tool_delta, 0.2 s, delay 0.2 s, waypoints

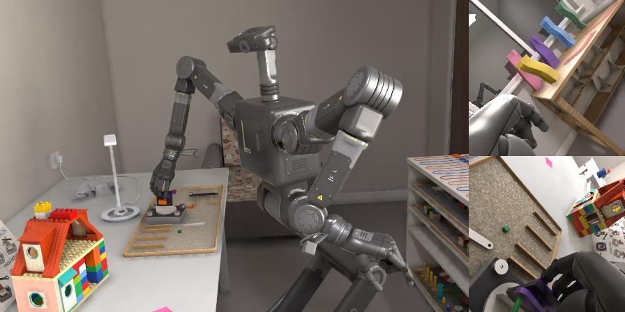R -325 578 1756, -28 96 5, -13 1 -99, 23, tips 17 29 123, 27 72 126, 4 63 123, -13 64 122, -28 66 109. L 305 526 884, 44 89 -9, -76 42 49, 35, tips 15 -12 124, 15 -81 125, 7 -44 74, -10 -41 66, -22 -39 60. Base. Camera 696, -2 24 97, 100 7 0

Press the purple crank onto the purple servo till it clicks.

R502500500500500500485t504542477i493463485m500493498r501492497l500498500 L500500500501499499501t499501500i500500500m499500499r500500500l500500500 B500500500
